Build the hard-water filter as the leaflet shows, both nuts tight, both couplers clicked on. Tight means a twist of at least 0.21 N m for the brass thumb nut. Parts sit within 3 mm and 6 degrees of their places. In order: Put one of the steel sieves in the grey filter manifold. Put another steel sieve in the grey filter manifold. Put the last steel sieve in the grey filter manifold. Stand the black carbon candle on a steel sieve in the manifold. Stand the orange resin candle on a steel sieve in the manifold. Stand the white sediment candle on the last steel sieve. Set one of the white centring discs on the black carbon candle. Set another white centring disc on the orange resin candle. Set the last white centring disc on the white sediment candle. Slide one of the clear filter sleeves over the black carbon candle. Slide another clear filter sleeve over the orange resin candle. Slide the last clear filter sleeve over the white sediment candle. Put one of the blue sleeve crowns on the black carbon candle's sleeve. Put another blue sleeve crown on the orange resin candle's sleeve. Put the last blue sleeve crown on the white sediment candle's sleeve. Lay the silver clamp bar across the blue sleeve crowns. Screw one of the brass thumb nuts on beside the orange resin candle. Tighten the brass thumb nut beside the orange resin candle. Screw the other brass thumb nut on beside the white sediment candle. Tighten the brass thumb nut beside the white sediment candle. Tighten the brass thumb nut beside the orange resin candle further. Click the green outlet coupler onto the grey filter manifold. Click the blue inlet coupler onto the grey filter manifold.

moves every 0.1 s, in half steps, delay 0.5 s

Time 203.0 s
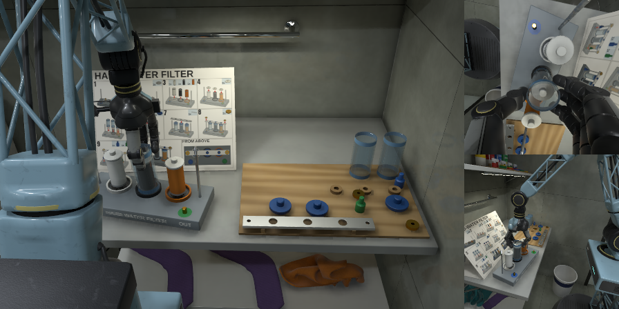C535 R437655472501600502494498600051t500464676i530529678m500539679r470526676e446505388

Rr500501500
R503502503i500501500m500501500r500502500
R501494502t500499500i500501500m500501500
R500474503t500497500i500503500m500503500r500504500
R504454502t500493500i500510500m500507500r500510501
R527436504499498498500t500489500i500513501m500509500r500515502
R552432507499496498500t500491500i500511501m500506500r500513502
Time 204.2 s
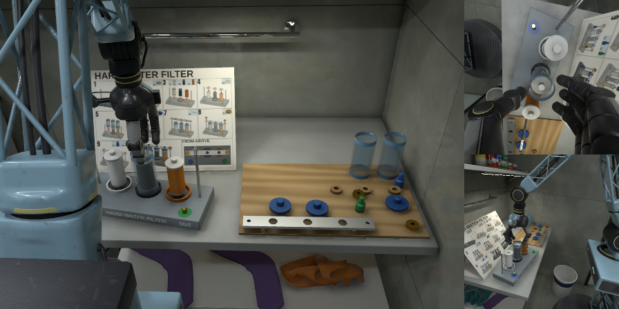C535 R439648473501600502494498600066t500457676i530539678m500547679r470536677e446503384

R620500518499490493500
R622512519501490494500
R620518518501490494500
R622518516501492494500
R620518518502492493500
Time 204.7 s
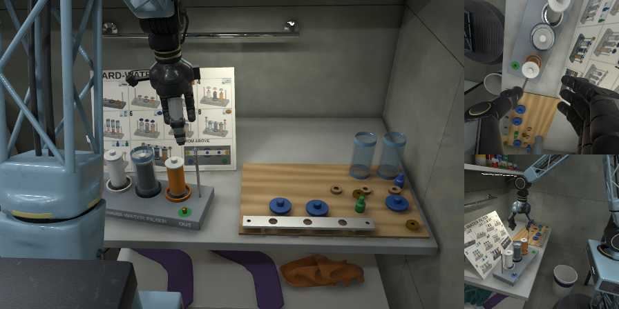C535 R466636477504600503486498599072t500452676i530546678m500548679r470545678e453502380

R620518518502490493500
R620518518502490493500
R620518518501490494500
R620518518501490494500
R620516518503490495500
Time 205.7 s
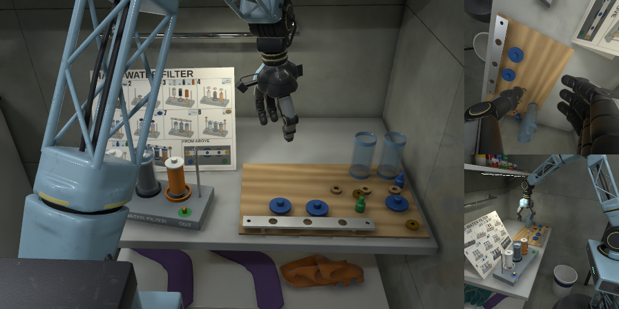C535 R529643487512599504469500595071t500452676i530546678m500546679r470545678e478514395

R614518516503490495500
R601516516503492495500
R577512512503494495500
R549506509
R522502505
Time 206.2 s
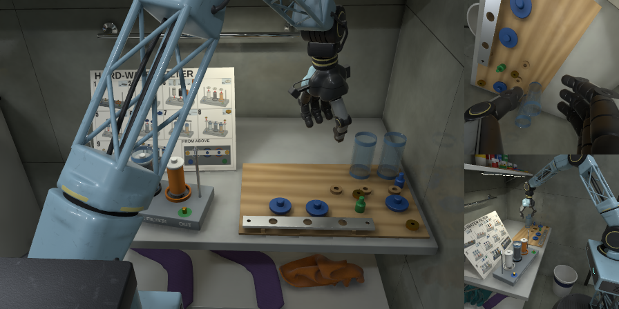C535 R561648491515599507461500592071t500452676i530546678m500546679r470545678e494525402

hold
hold
hold
hold
hold
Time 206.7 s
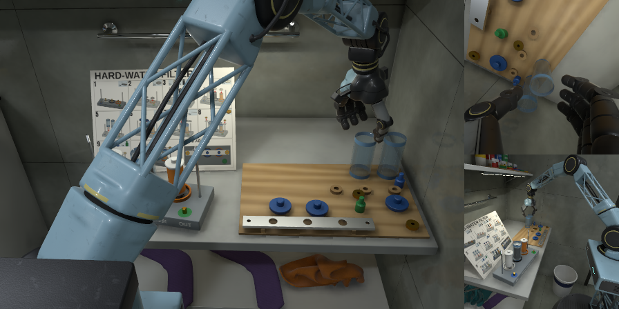C535 R584652495518598509455500589071t500452676i530546678m500546679r470545678e507537405

R500512500500498500500
R498528501
R498542501
R500542500
R500534500
R500522500502500499500
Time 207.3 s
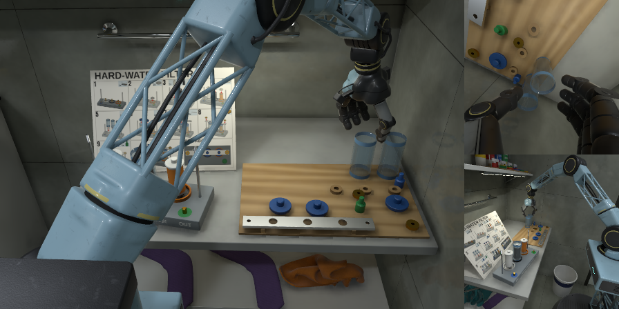C535 R585652495518598510455500589071t500452676i530546678m500546679r470545678e507537405

R500510500
hold
R500500500
hold
Rt500502500i500498500m500498500r500498500
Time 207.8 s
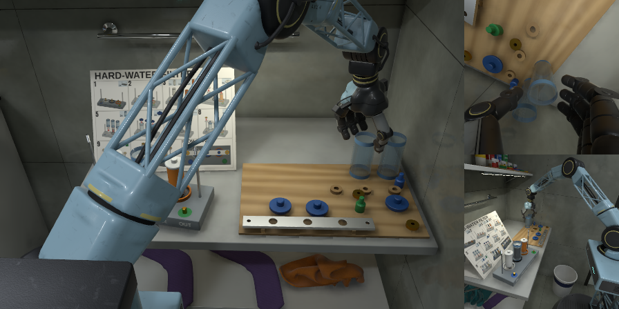C535 R585661495518598510454500589071t500452676i530546678m500546679r470545678e509540407

Rt500505500i500495500m500494500r500495500
Rt500509500i500492500m500491500r500491500
Rt500511500i500489500m500489500r500489500
Rt500512500i500488500m500489500r500488500
Rt500501500i500501500m500499499r500500499
Rt500502499i500502500m500497499r500501500
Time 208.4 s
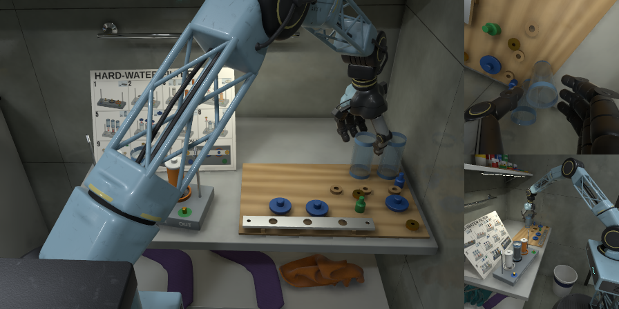C535 R585662495519598510454499589069t500453676i530545678m500545679r470544678e509541407

Rt500506498i500501499m500494498r500500499
R500496500t500510497i500497499m500492498r500497499
R499478498
R493454498t500511498i500495499m500489498r500496499
R462438492500504500500t500509499i500496500m500488498r500496500
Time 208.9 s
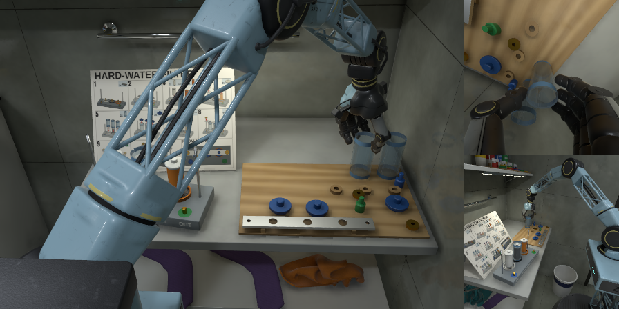C535 R585662495519598510454499589054t500461676i530535678m500539679r470533678e509540407

R426436486500508500500m500487498
R398440480500510500500t500509498i500498500m500486498r500497500
R387446476500512500500t500510498i500498500
R386452474498512501500
R383454474498512501500
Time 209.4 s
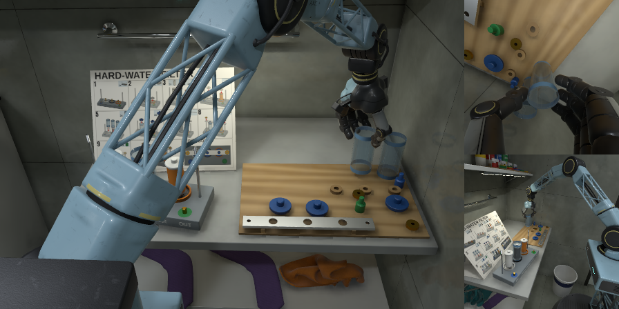C535 R584656495519598510455499589052t500464675i530532677m500539678r470531677e508538406

R383454474498512501500t500510498i500499500m500484497r500499500
R383452474498514501500
R384452476500514503500
R384454476500512503500
R384454476498512501500
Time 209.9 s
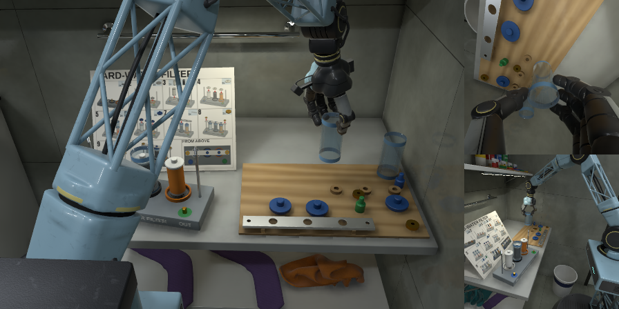C535 R557642489520598509463499593052t500465675i530529677m500540679r470528677e490521398

R383452477498512501500
R383452477498512501500
R385454473498514501500
R384454476498514501500
R384454476500512503500
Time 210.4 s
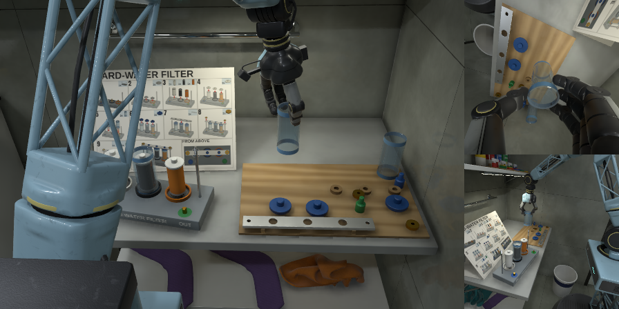C535 R527630482520598508474498596052t500465675i530529677m500540679r470527677e470508387

R384454476500512503500
R382458475500512500500
R379472475500512500500
R382488475498512501500
R400514479498512501500
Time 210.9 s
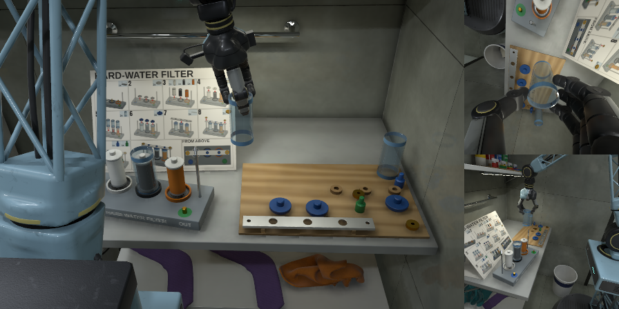C535 R497618476521598506485498599052t500465675i530529677m500540679r470527677e456500374

R419534483498510501500
R448550491
R473554496500502503500
R492544499
R497530500
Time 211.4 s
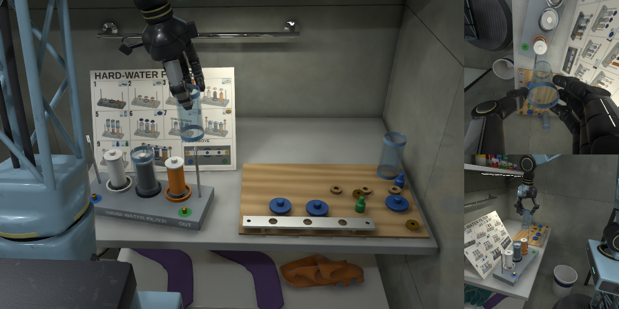C535 R467611469522598504495497600052t500465675i530529677m500540679r470527677e447496362

R499514498
hold
hold
hold
R500500500
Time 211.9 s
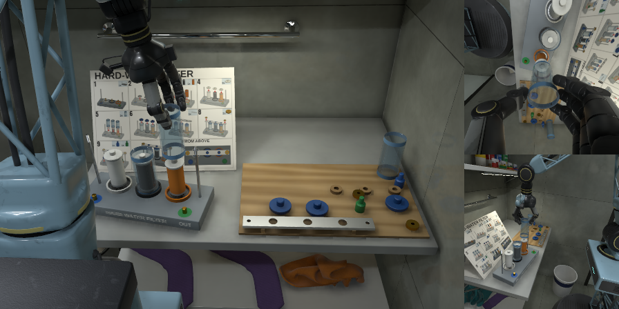C535 R458623467521598503499497600052t500465675i530529677m500540679r470527677e445497365

hold
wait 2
R500506500
R501512502498502501500
R501516502
R501514502
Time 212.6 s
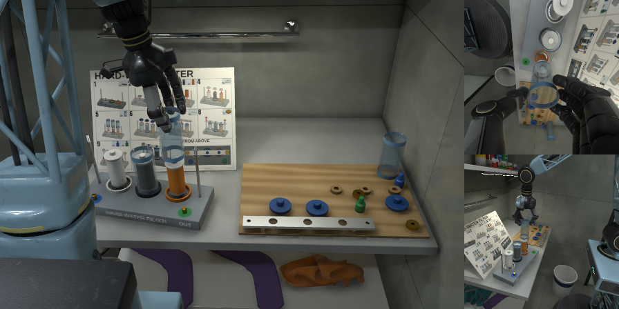C535 R458624467521598503499497600052t500465675i530529677m500540679r470527677e445497366

R499514498
R499514498
R500518500
R500520500
R500526500
R500532500
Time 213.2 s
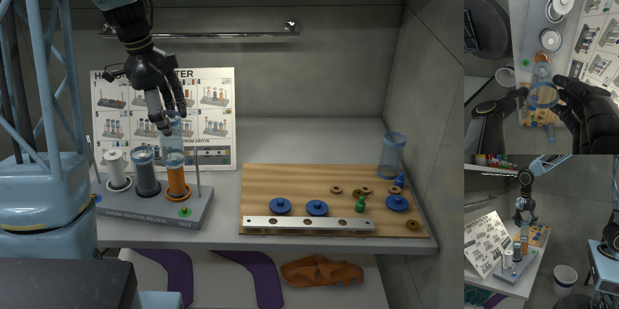C535 R458627467520598502500498600052t500465675i530529677m500540679r470527677e445497368

R502534499
R500534500
R500534500
R500536500
R500536500
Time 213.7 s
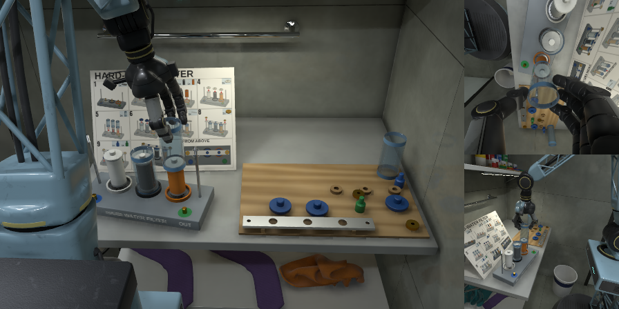C535 R458632467520598502500498600052t500465675i530529677m500540679r470527677e445498371

R499536498e508508522
R499534498
R502534499
R500534500
R500534500
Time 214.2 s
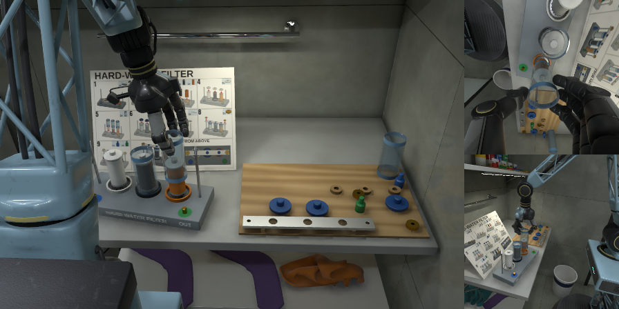C535 R458642467520598502500498600052t500465675i530529677m500540679r470527677e445500377

R500528500
R500520500
R500508500
hold
Ri500499500m500483497r500498500
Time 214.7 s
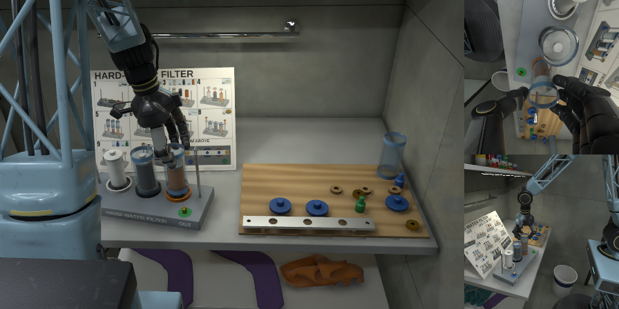C535 R458651467520598502500498600052t500465675i530529677m500540679r470527677e446503383

hold
Rt500507499m500487498
R500502500t500503500m500496500r500500499
R501502502t500499500i500501500m500501500r500501500
Rr500502500
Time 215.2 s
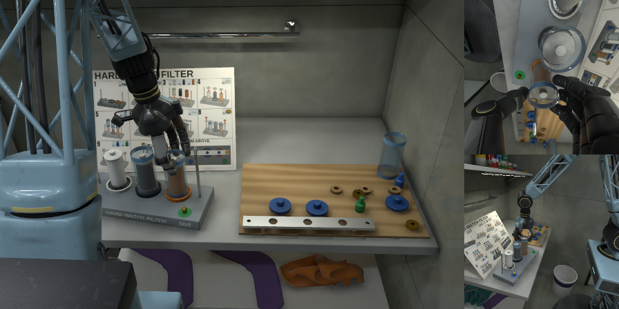C535 R458655467520598502500498600051t500465675i530529677m500540679r470527677e446504386

R500500503t500499500i500502500m500501500
R500498503t500499500i500502500m500501500r500502500
R500494503t500497500i500504500m500503500r500504500
R501478502t500493499i500509500m500506499r500510500
R504456502t500490500i500513501m500508499r500515501
R524434504i500512501m500506499r500513501
R548424508m500502500
R580438515t500498500m500499500
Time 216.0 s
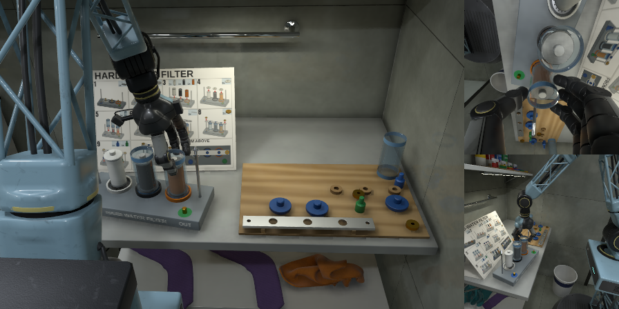C535 R458655468520598502500498600056t500462676i530530677m500542679r470529677e446504386

R603462519m500497500
R619490522499498498500m500497500r500501500
R623504521
R623512521
R621514522
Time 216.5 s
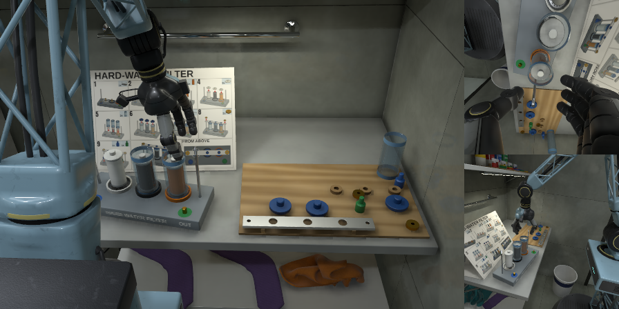C535 R464641469520598503500497600073t500453676i530544678m500549678r470544678e448501378

R621514522500498500500
R620512521
R622512519
R620514521
R621514522500498497500
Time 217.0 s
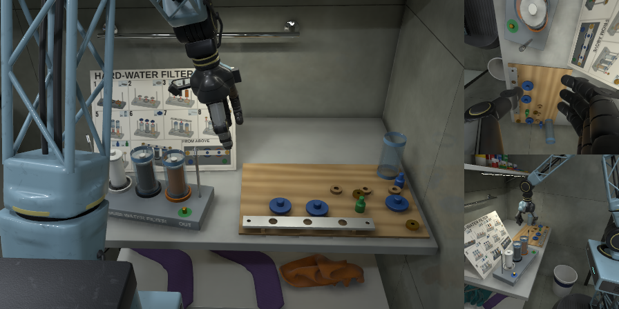C535 R495640475520598502499498600070t500453676i530545678m500546678r470545678e457503382

R621514522
R620514521
R620512521
R620512521
R621514522502498499500
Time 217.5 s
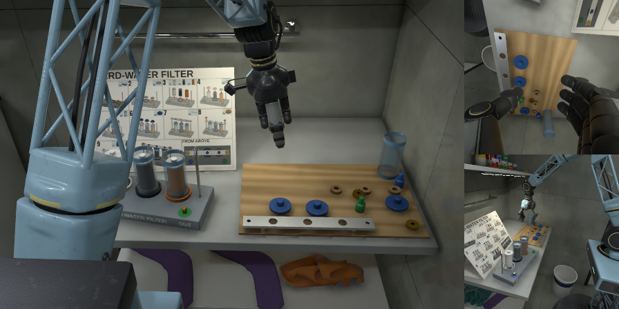C535 R526643480520598501498499600070t500453676i530545678m500546678r470545678e470510391

R620514521
R621514522e575558522
R620512521500498497500
R620512521
R613512521
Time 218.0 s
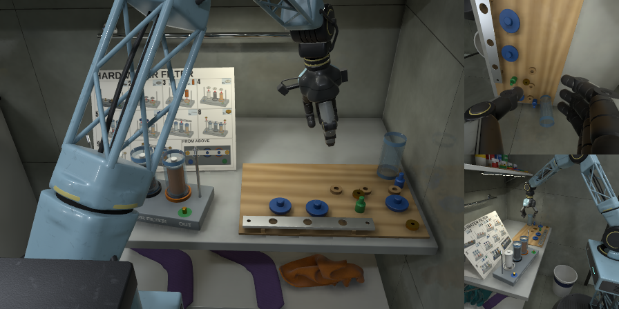C535 R558647486520598501497499600070t500453676i530545678m500546678r470545678e486521400

R602512517
R577510512
R549506509
R524500507
hold
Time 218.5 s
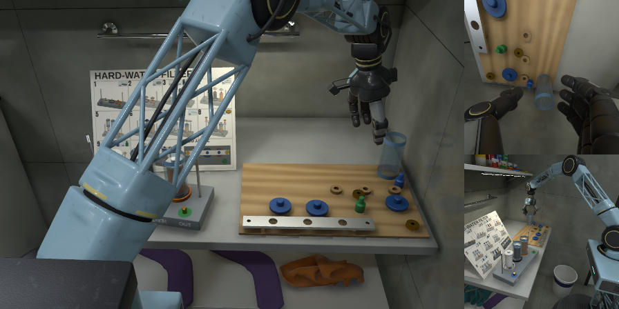C535 R589650491520598501496500600070t500453676i530545678m500546678r470545678e506537407

R500500500
hold
hold
R500514500498498501500
R500528500
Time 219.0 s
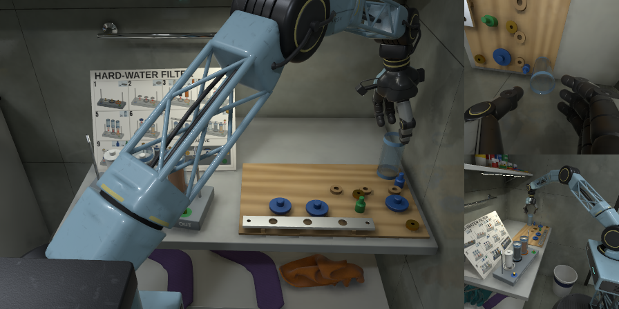C535 R604652494521598501495499600070t500453676i530545678m500546678r470545678e516550410

R500542500
R500544500
R500534500
R500524500
hold
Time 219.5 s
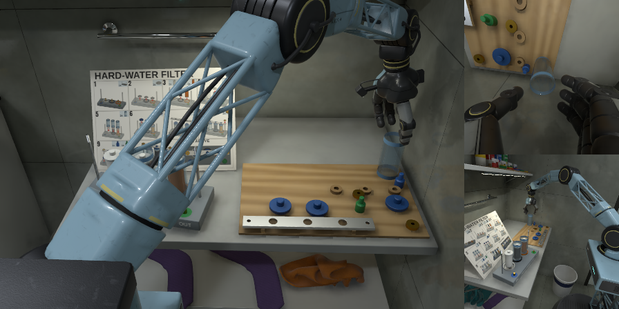C535 R604653494521598501495500600070t500453676i530545678m500546678r470545678e516551411

hold
R500500500
hold
R500500500t500502500i500498500m500498500r500498500
Rt500505500i500495500m500495500r500495500
